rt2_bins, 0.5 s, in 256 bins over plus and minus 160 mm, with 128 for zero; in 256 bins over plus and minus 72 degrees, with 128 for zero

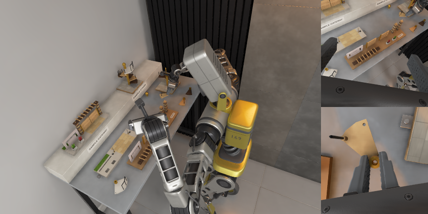R 495 -291 77, 34 13 -93, 35 -94 0, 16. L 250 313 510, 59 -56 -58, -72 -70 -6, 110. Base. Camera -150 780 1153, 41 -59 -70, -88 -46 -12

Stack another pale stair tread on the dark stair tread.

0 155 82 201 128 129 119 255 128 128 128 128 128 128 0 128 128 128
